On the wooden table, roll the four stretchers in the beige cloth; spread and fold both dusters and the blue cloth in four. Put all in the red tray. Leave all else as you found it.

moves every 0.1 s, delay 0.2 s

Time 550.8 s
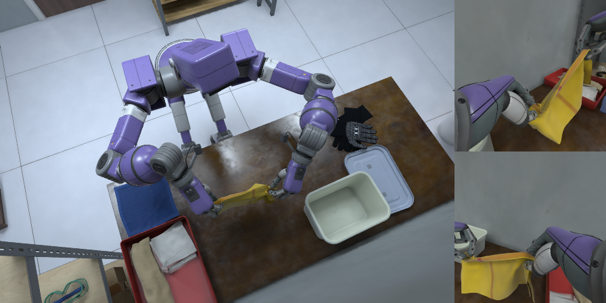C569 R492721295542591500534484407000t516543622i524556625m506555624r490543556e408731327 L537743310450586490498510599000t517461622i523444624m506447625r490457556e584737403

R505467502497501500500 L478503492502498507500e496500492
R506465502496501500500t500509497 L473502491502498507500
R506466502496502500500 L472503490501497507500
R506471501496502500500e511478504 L474502491501497506500
R504478501497501499500i499494498m500496498e505482504 L480502493501498506500
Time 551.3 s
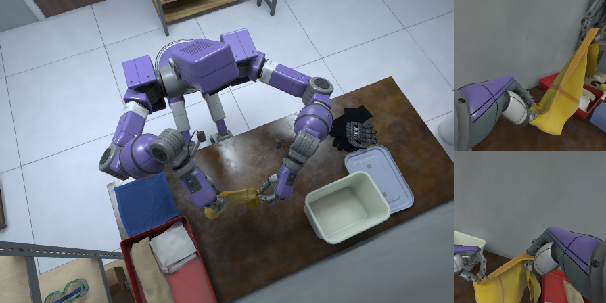C569 R495705296541591493532478408000t516542623i524556625m506555624r490543556e415719328 L526745306440580491493506600000t517461623i523444624m506447625r490457556e582738398

R502486501497501499500e501490503 L488501496501498505500i499504499
Re501497501 L495502498501499503500t499494498i499503499m500503498r500501502
Lt498501501i500498501m500497500r500501505
R499499500 Lt498506502i501495501m500492501r500502509
Lt498507502i501494501m500492501r500502508
